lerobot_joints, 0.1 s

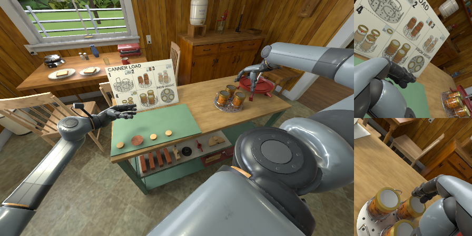R joints 83 130 -101 90 117 -44 -16, 370 -730 206, 0 -3 -100, 96 -27 1, 96, tips 17 -13 122, 29 106 123, 6 107 125, -13 41 67. L joints 46 29 -46 74 -61 44 -153, 566 -123 185, -47 -87 -11, -85 42 31, 88, tips 17 6 124, 28 -98 126, 6 -99 124, -17 -99 121. Torso joints 608. Base. Head -37 46. Camera 114 -49 564, 55 -42 -72, -60 -80 0
{"right_j1.pos": 83.3, "right_j2.pos": 130.1, "right_j3.pos": -100.6, "right_j4.pos": 90.4, "right_j5.pos": 116.6, "right_j6.pos": -43.6, "right_j7.pos": -15.7, "right_grip.pos": 100, "right_thumb_x.pos": 16.8, "right_thumb_y.pos": -13.2, "right_thumb_z.pos": 121.6, "right_index_x.pos": 29.1, "right_index_y.pos": 106.1, "right_index_z.pos": 123.5, "right_middle_x.pos": 5.6, "right_middle_y.pos": 107.2, "right_middle_z.pos": 124.6, "right_ring_x.pos": -13.1, "right_ring_y.pos": 40.5, "right_ring_z.pos": 66.6, "left_j1.pos": 45.6, "left_j2.pos": 29.3, "left_j3.pos": -46.3, "left_j4.pos": 73.6, "left_j5.pos": -60.6, "left_j6.pos": 44.1, "left_j7.pos": -152.9, "left_grip.pos": 91, "left_thumb_x.pos": 16.6, "left_thumb_y.pos": 5.8, "left_thumb_z.pos": 123.6, "left_index_x.pos": 28.2, "left_index_y.pos": -97.5, "left_index_z.pos": 126.1, "left_middle_x.pos": 5.6, "left_middle_y.pos": -98.9, "left_middle_z.pos": 124.4, "left_ring_x.pos": -17.3, "left_ring_y.pos": -99.5, "left_ring_z.pos": 121.1, "t1.pos": 608.3, "forward.pos": 0.0, "left.pos": 0.0, "turn_left.pos": 0.0, "pan.pos": -37.0, "tilt.pos": 46.1}

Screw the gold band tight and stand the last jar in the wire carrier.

{"done": true}
